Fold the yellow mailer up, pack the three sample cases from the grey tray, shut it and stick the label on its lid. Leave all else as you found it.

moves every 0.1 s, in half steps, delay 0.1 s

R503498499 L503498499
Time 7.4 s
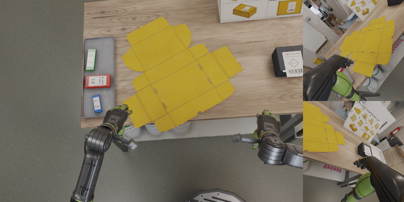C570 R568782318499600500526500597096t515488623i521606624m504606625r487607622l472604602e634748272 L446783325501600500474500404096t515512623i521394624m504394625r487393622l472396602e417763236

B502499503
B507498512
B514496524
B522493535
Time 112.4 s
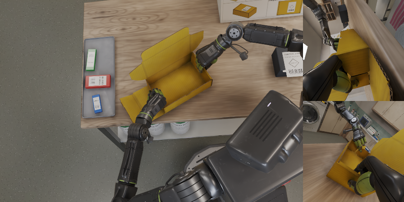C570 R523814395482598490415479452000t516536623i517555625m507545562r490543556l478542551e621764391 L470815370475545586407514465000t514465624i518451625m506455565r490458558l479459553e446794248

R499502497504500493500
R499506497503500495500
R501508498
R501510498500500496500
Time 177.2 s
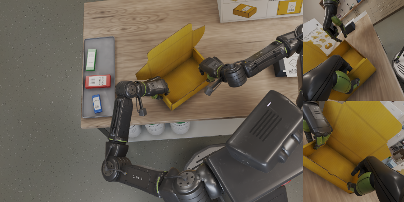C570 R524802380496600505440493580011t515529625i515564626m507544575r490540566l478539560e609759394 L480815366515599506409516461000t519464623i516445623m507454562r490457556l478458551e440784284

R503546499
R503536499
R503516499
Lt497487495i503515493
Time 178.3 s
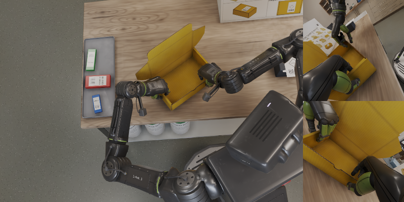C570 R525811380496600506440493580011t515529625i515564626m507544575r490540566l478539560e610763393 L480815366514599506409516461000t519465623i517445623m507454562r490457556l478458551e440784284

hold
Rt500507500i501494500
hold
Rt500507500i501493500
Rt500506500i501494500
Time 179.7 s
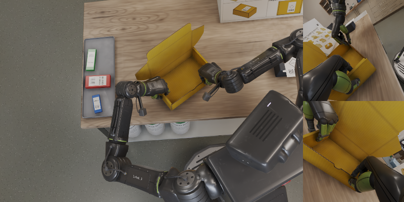C570 R525811380496600506440493580000t515540624i517551624m507544570r490540561l479539555e610763393 L480815366514599506409516461000t519465623i517445623m507454562r490457556l478458551e440784284

R501496494500502500500m500500497r500500497l500500498 L501500498500502500500
R502496485500508500500 L499500497500508500500
R501496479500510500500m500500497r500501498l500501498 L499498497500512500500
R502496478500512500500 L497498498500512500500
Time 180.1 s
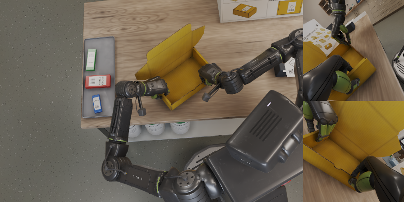C570 R525811379496600506443493582000t515540624i517551624m507544567r490540558l479539553e607764393 L480815366515599506408516464000t519465623i517446623m507455562r490457556l478458551e440783285

R503496476500512500500m500500497r500501498 L498496499500512500500
R503498476500512500500 L498496499500512500500
R503498483500508500500m500501498r499501499l500501499 L499496497500510500500
R502498492500504500500 L501496498
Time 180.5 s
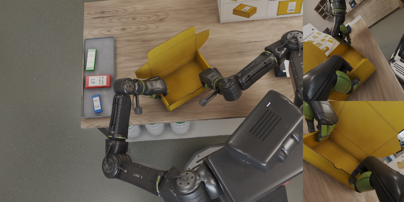C570 R525810374496600506451493587000t515540624i517551624m507544563r490541557l478541552e602767393 L479815366515599504405516472000t519465623i517446623m507455562r490457556l478458551e441783288

L503498499500502500500
Rr500502499
hold
hold
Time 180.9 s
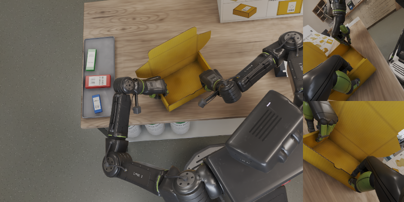C570 R525810374496600506452493587000t515540624i517551624m507545562r490543556l478542551e601767393 L479815366515599504405516473000t519465623i517446623m507455562r490457556l478458551e441783288

hold
L502496497
hold
L504498498
hold
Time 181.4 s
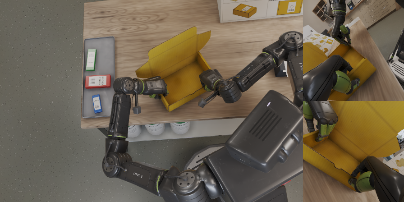C570 R525810374496600506452493587000t515540624i517551624m507545562r490543556l478542551e601767393 L479815366515599504405516473000t519465623i517446623m507455562r490457556l478458551e441783288

hold
B500501499
B501506494
L501498498 B503515484
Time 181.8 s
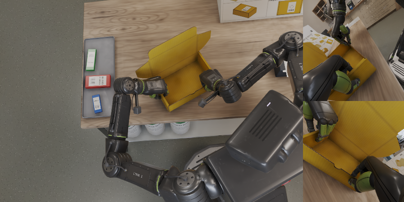C570 R525810374496600506452493588000t515540624i517551624m507545562r490543556l478542551e601767392 L480815366515599504405516474000t519465623i517446623m507455562r490457556l478458551e440783288

B505527472
B507537461
B508545453
B510551447
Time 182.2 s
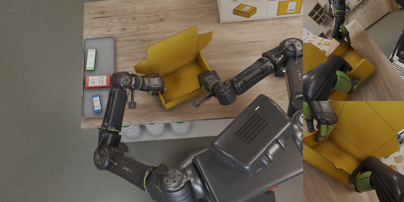C570 R521810372497600506462493592000t515540624i517551624m507545562r490543556l478542551e598767382 L474815370516599502402516485000t519465623i517446623m507455562r490457556l478458551e427783297

B511555442
B512557440
B512557440
B511553444
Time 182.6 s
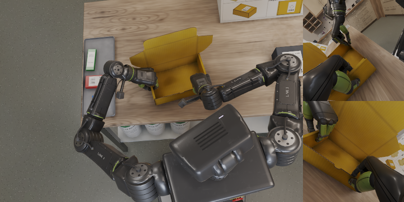C570 R513810371498600507480493598000t515540624i517551624m507545562r490543556l478542551e592767367 L467815377516599499401516503000t519465623i517446623m507455562r490457556l478458551e407783314

B510548449
B508542456
B506533466
Lt496487496i502516493 B504522476
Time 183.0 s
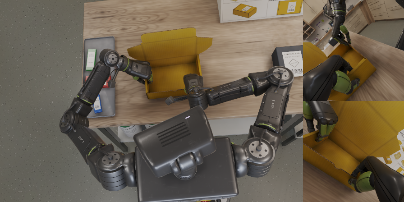C570 R507810371499600507493493600000t515540624i517551624m507545562r490543556l478542551e585767356 L462815383516599497403516516000t519465623i517446623m507455562r490457556l478458551e395783329

B502511488
hold
hold
hold
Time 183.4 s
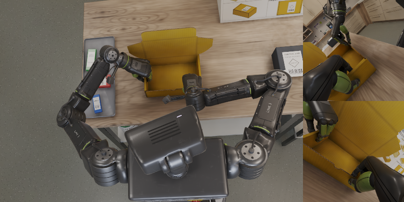C570 R507810371499600507495493600000t515540624i517551624m507545562r490543556l478542551e584767354 L463815384515599497403516518000t518465623i517446623m507455563r490457556l478458551e393783332

hold
hold
hold
hold
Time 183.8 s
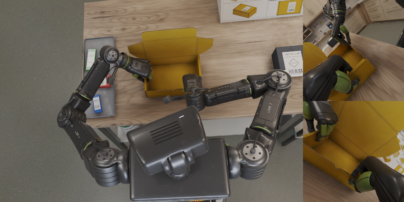C570 R507810371499600507495493600000t515540624i517551624m507545562r490543556l478542551e584767355 L462815384516599497403516518000t518465623i517446623m507455563r490457556l478458551e393783331

hold
Rt504527487i505476486 Lt498490497i502511495
Rt501508497i501492497 Lt499497499i500503499
Rt500499500i500501500 Lt500501500i500499500
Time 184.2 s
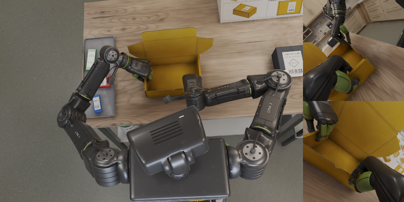C570 R507810371499600507495493600000t515539624i517551625m507545562r490543556l478542551e584767355 L462815384516599497403516518001t519466624i516446624m507455563r490457556l478458551e393783331

Rt500497500i500503500 Lt500503500i500497500
Rt500495500i500505500m500500501 Lt499505500i499495500
Rt500482500i499520500m500500502r500499502l500499501 Lt498520500i499478501m500499503r500500503l500502504
Rt500479500i498524500m500498507r500498506l501498505 Lt497518501i499478502m500502507r500503506l500501503
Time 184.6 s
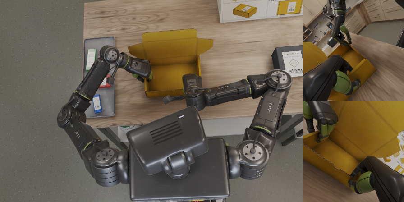C570 R507810371499600507495493600006t515531624i516560625m507545563r490543556l478541551e584767355 L462815384516599497403516518014t518474624i515436624m507454564r490457557l478459552e393783331

Rt500484500i499518500m500497506r500498504l500499504 Lm499502508r500501504l500502506
Rt500493500m500499508r500498506l500499503 Lm499502506r500503504
Rr500499505l501498503 Lr500502503l501501504
Rr500499505l501499503 Li500499500m500500505r500501503
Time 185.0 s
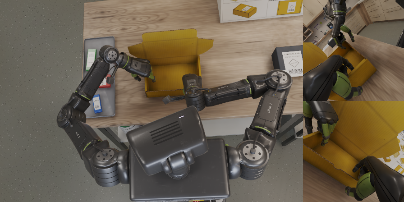C570 R507810371499600507495493600030t515516624i515578625m507543573r490540563l478539556e584767355 L462814384516599497403516518033t516487625i515421626m506457569r490461563l478461558e393783331

Rm499500502r500500502 Lm500500506
Rr500500501l500500501 Lm500499506r500499501
Rl500500501 Lm500499507r500499501
Rl500500501 L502502497m500498507
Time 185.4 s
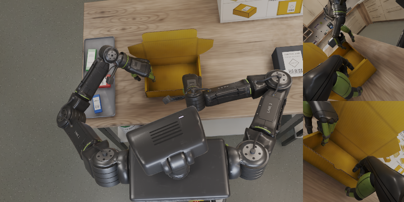C570 R507810371499600507495493600030t515515624i515578625m506543574r490540566l478538558e584767355 L462814384516599497403516518033t516487625i515420626m506458572r490460565l479461559e393783331

R501492498 L502496497m500498507r500500501
R501484498 L504486498499498502500m499497507
R501476498 L503470495499486502500
R501472498 L501456494501476503500m500499500
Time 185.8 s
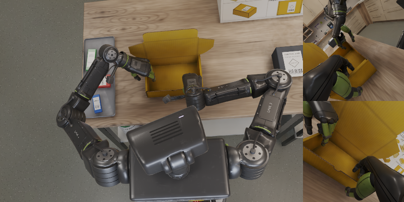C570 R507808372499600507495493600030t515515624i515578625m506543574r490540566l478539559e584765355 L462811384516599497402516514034t516487625i515420626m506455580r490460566l479461559e392782331

R500464496 L500452493501470503500m500499497
R505458499501500503500 L503454495502468501500m500500497
R522464506497500512500 L518466497502478504500m500501498
R538474511496500523500 L536482498501490505500m500501498
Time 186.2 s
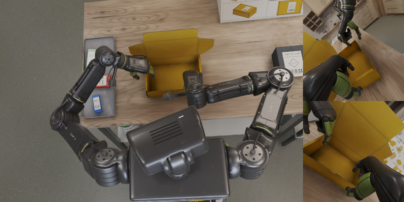C570 R508800372495600506495493600030t515515624i515578625m506543574r490540566l478539559e587762354 L463802383513599501401513494034t516487625i515420626m506455576r490460566l479461559e388779329

R553480513496500530500 L549492499499496506500
R559482514496498535500e606486416 L553496501499500506500m500501498
R556482515497498536500 L553498501500502507500
R555482514497500536500 L551500500500502507500
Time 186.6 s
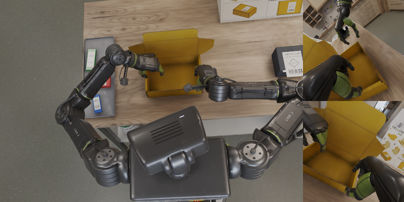C570 R519796375471596504496495600030t515515624i515578625m506543574r490540566l478539559e609760337 L474801384508600501401508492034t516487625i515420626m506456574r490460566l479461559e395779336

R555482514495500536500 L549498499500502507500
R554484515495500536500 L548498501500502507500
R553484520496498535500 L550498502500502507500
R551484528497498536500 L548502501500502507500
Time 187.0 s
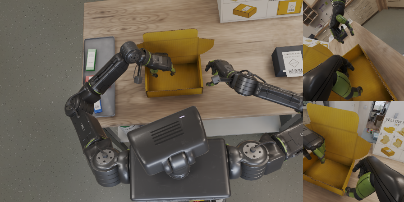C570 R530792379447585500496498600030t515515624i515578625m506543574r490540566l478539559e623755317 L485801384503600500400503494034t516487625i515420626m506457574r490460566l479461559e404778343

R549486543497498536500 L535512500
R545488557496498535500 L520526498501500503500
R542488562496500535500 L505540499
R540488561496500535500 L499546497
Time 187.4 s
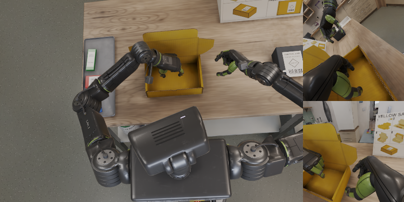C570 R540789391427568497495499600030t515515624i515578625m506543574r490540566l478539559e626753310 L491807385500600500400500494034t516487625i515420626m506457574r490460566l479461559e408780344

R542488562497498536500 L497548498
R539488556498498534500 L499544497
R522492529499500521500 L499524497
R503494507
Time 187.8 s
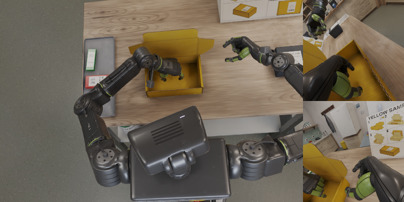C570 R548787402414550495495500600030t515515624i515578625m506543574r490540566l478539559e624758312 L491816385500600500400500494034t516487625i515420626m506457574r490460566l479461559e408784342

R495494497500500500500 L497498498
R494496494
hold
Rt500497501i500505502m500500505
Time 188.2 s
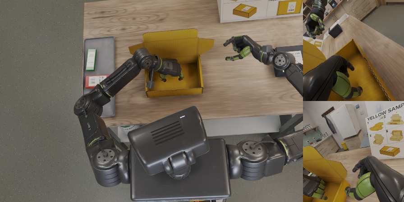C570 R547786402413550495495500600030t515515624i515578625m506543574r490540566l478539559e624757312 L491816385500600500400500494034t516487625i515420626m506457574r490460566l479461559e408784342

R498498499t500488502i503512502m499503523
Rt500479500i505521500m499526543
Rt500478498i507521498m501558542
Rt500484497m501558524
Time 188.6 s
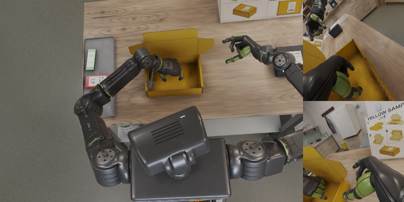C570 R548786402413550495495500600074t515495625i520600626m505569620r490540566l478539559e624757312 L491816385500600500400500494034t516487625i515420626m506457574r490460566l479461559e408784342

Rt500492498i503506498m501535505
Rm501513499
Rm500504500
R497498501t500507501i500491501m500492500
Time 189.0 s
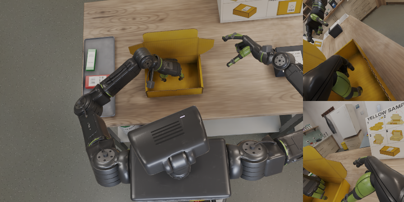C570 R547786402413550495495500600096t515488623i523605624m506606625r490540566l478539559e624757312 L491816385500600500400500494034t516487625i515420626m506457574r490460566l479461559e408784342

R493504519t500512501i500484501m500487500 L499504497
R490510536t500514501i500485501m500488500 L501510498
R489514542t500512500i500494500m500488500 L501512498
R488514544t500506500i500495500m500495500 L499512497
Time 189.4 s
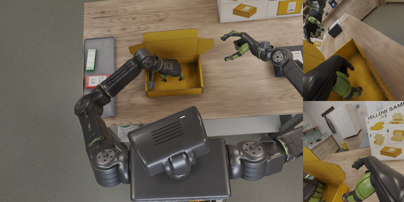C570 R546789409413550495494500600072t515503624i523589625m506591625r490540566l478539559e621761318 L491818385500600500400500494034t516487625i515420626m506457574r490460566l479461559e409785341

R489512542t500505500m500495500 L499512497
R489510542t500507500i500496500 L499512497
R489510542t501517499i500492500m500492499r500500498l501501498 L501510498500502500500
R487512541t500506500i500497500m500496500r500500499l501501500 L501510498e501498503
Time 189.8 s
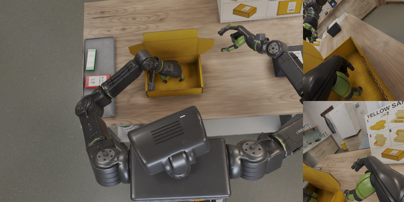C570 R544792419413550495494500600056t515513624i523583625m506585625r490540565l479539559e616766327 L492821385500600500400500495034t516487625i515420626m506457574r490460566l479461559e409786341

R485512537t500495500i500502500m500501500r500500501l500500501 L501512498
R479510527 L498512499
R470506512r500500501 L499510497
R461506500 L498512496
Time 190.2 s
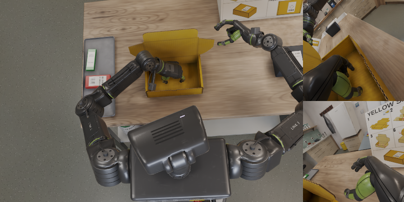C570 R540795425413550495494500600061t515509624i523585625m506585625r490540566l478539559e610768333 L492823385500600500400500495033t516487625i515421625m506457574r490460566l479461559e409786341

R458504496 L497516498
R458506496 L495520497
R463506492 L495524497t499500500
R473504486 L495526497i499498500
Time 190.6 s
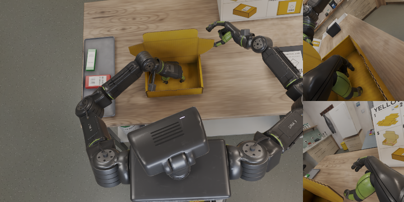C570 R531796424413550495495500600062t515508624i523585625m506585625r490540566l478539559e608769335 L492823385501600501400501495033t516487624i515421625m506457574r490460566l479461559e409786341

R487502471 L495528497i499497500
R496500460 Lt499499500
R493498456 Li500496501
R488496458t500498500 Lt499498500i500495501
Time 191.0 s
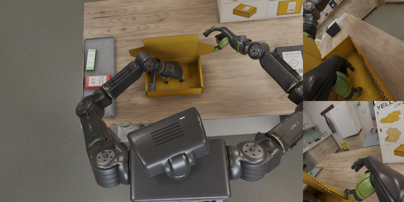C570 R529796417413550496495500600059t514512624i523585625m506585625r490540566l478539559e612767331 L493823385501600501400501495034t516488624i515422625m506457574r490460566l479461559e410786341

R477496461t501496500
R468492467t502493500 Li499494501
R468478476t503492500 Lt498497500
R470466484t504491500e500470512 Li499493501
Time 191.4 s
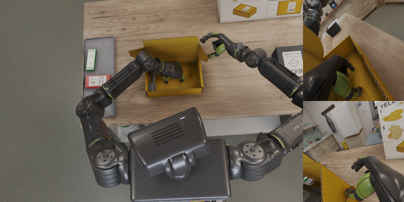C570 R524794410413550496495500600059t512511624i523585625m506585625r490540566l478539559e614764329 L493823385502600501400502495034t516488624i515422625m506457574r490460566l479461559e410786341

R468462491t505492500e498468515 Lt498497500
R467460497 Lt498497500
R469462501t504498501 Li499492500
R471464506t504500501 Lt498497500
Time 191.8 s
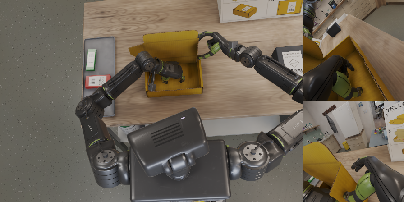C570 R518786408413550495495500600067t515503624i523585625m506585625r490540566l478539559e613758333 L492823385502600501400502495033t515487624i515421625m506457574r490460566l479461559e409786341

R469474514t503502501
R467486516t503504500
R479494511t502505500 Li500492501
hold
